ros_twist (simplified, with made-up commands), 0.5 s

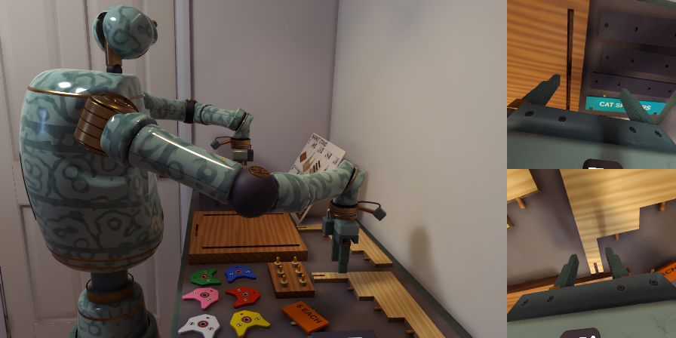R 561 -263 56, 0 0 -100, -18 -98 0, 50. L 414 204 134, 0 0 -100, 23 97 0, 110. Base. Camera 132 -1051 504, 25 94 -24, 97 -25 2

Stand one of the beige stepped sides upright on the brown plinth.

right_twist: {linear: {x: -0.001, y: 0.002, z: -0.019}, angular: {x: 0.00, y: 0.00, z: 0.00}}
right_gripper: {position: 0.050}
left_twist: {linear: {x: 0.000, y: 0.000, z: 0.000}, angular: {x: 0.00, y: 0.00, z: 0.00}}
left_gripper: {position: 0.110}
cmd_vel: {linear: {x: 0.000, y: 0.000}, angular: {z: 0.000}}
